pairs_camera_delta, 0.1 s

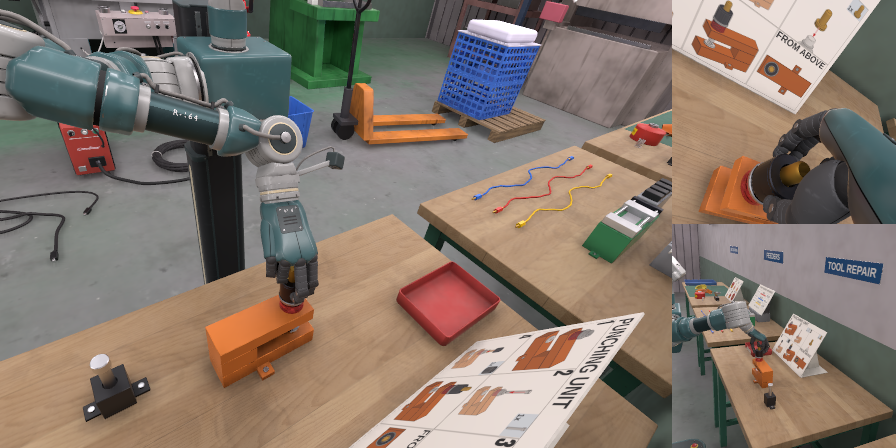R -69 93 587, -16 78 60, 41 61 -68, 35, tips 14 24 124, 24 73 125, 6 74 125, -10 40 59, -21 40 54. Base. Camera 593, 14 -78 -61

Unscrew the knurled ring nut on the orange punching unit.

position x=+0 y=+1 z=-1 rotation rx=+4.1 ry=-21.1 rz=-16.3 grip=-15 thumb thumb_x=+5 thumb_y=+26 thumb_z=-9 index index_x=-2 index_y=-13 index_z=-3 middle middle_x=+0 middle_y=-14 middle_z=-4 ring ring_x=+0 ring_y=+1 ring_z=-2 little little_x=+0 little_y=+1 little_z=-2 | base forward=+0 left=+0 turn_left=+0.0
